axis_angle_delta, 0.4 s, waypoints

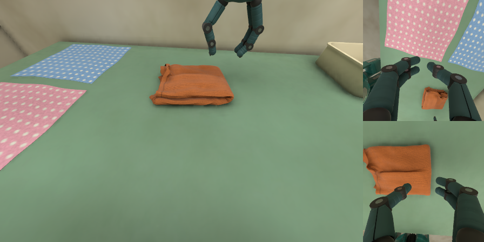R 532 -111 111, 1 0 -100, 3 -100 0, 49, tips 0 -34 146, 12 33 146, -12 32 146. L 404 356 201, 0 0 -100, 100 7 0, 14, tips 0 16 146, 12 -15 147, -12 -15 147. Base. Head 0 49. Camera 186 0 235, 66 0 -75, 0 -100 0

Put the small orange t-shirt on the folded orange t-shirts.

right position: 0.1 -0.3 -1.6; rotation: 1.00 0.02 -0.04 1.0; gripper: 4.2; thumb: 0.0 0.6 -0.1; index: 0.0 -0.4 0.0; middle: 0.0 -0.4 0.0
left position: 0.0 0.0 0.0; gripper: 1.3; thumb: 0.0 0.0 0.0; index: 0.0 0.0 0.0; middle: 0.0 0.0 0.0
base: 0.0 0.0 0.0
